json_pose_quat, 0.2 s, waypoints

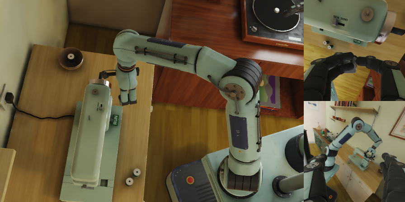R 405 -68 592, -31 93 -21, 91 35 19, 152, tips 0 -92 177, 15 90 178, -15 90 178. L 467 522 283, -16 1 -99, 98 -7 -16, 4, tips 0 16 158, 15 -11 160, -15 -12 160. Camera -8 758 1429, 34 -26 -91, -32 -94 15
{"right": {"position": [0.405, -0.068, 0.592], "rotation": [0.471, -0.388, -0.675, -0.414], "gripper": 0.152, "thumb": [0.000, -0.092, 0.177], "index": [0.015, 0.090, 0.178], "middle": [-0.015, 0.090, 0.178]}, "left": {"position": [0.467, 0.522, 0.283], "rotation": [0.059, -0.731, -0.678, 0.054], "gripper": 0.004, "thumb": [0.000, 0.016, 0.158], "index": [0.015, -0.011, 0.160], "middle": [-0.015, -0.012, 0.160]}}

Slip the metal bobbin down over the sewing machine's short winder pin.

{"left": {"position": [0.490, 0.554, 0.316], "rotation": [0.058, -0.722, -0.688, 0.055], "gripper": 0.000, "thumb": [0.000, 0.009, 0.154], "index": [0.015, -0.005, 0.157], "middle": [-0.015, -0.005, 0.157]}}
